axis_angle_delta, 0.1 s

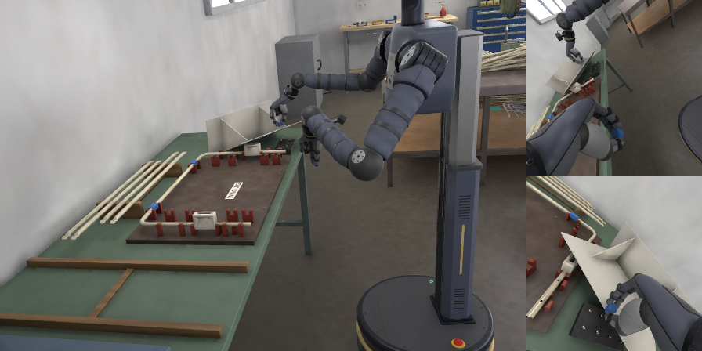R 541 -542 952, 0 0 -100, 96 -28 0, 11, tips 15 33 124, 24 59 126, 7 59 125, -10 43 56, -22 42 51. L 390 1 952, 0 0 -100, -12 99 0, 12, tips 15 -32 124, 23 -59 125, 6 -58 125, -10 -42 57, -22 -41 51. Base. Camera 406 1606 1562, 10 -92 -37, -99 -7 -11

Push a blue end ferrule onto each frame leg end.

right position: 0.0 0.0 0.0; rotation: -0.99 0.14 -0.07 0.1; gripper: 0.0; thumb: 0.1 1.1 -0.3; index: -0.1 -0.6 -0.2; middle: -0.1 -0.6 -0.3; ring: 0.0 -0.1 0.0; little: 0.0 0.0 0.0
left position: 0.0 0.1 0.0; gripper: 0.0; thumb: 0.0 -0.7 -0.2; index: -0.1 0.4 -0.1; middle: 0.1 0.3 -0.2; ring: 0.0 0.0 0.0; little: 0.1 0.0 0.0
base: 0.8 0.0 -2.8
